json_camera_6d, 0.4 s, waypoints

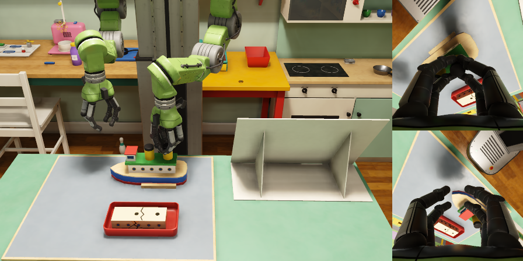R -299 -25 1245, 1 85 52, 75 -35 56, 26, tips 18 -21 147, 18 21 147, -18 21 147, -18 -21 147. L -90 53 1214, 0 85 53, 79 32 -53, 0, tips 20 5 145, 18 -9 146, -18 -6 146, -18 6 146. Base. Camera 1585, 0 -85 -52
{"right": {"position": [-0.299, -0.025, 1.245], "rotation": [-0.659, -0.389, 0.644, 0.752, -0.347, 0.560], "gripper": 0.026, "thumb": [0.018, -0.021, 0.147], "index": [0.018, 0.021, 0.147], "middle": [-0.018, 0.021, 0.147], "ring": [-0.018, -0.021, 0.147]}, "left": {"position": [-0.090, 0.053, 1.214], "rotation": [0.617, -0.414, 0.669, 0.787, 0.324, -0.525], "gripper": 0.000, "thumb": [0.020, 0.005, 0.145], "index": [0.018, -0.009, 0.146], "middle": [-0.018, -0.006, 0.146], "ring": [-0.018, 0.006, 0.146]}, "base": [0.000, 0.000, 0.000]}

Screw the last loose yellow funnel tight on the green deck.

{"right": {"position": [-0.299, -0.026, 1.245], "rotation": [-0.659, -0.389, 0.644, 0.752, -0.347, 0.560], "gripper": 0.026, "thumb": [0.018, -0.022, 0.147], "index": [0.018, 0.021, 0.147], "middle": [-0.018, 0.021, 0.147], "ring": [-0.018, -0.021, 0.147]}, "left": {"position": [-0.090, 0.053, 1.214], "rotation": [1.000, -0.007, 0.005, 0.008, 0.520, -0.854], "gripper": 0.000, "thumb": [0.018, -0.005, 0.140], "index": [0.018, 0.010, 0.136], "middle": [-0.018, 0.013, 0.135], "ring": [-0.018, -0.012, 0.136]}, "base": [0.000, 0.000, 0.000]}
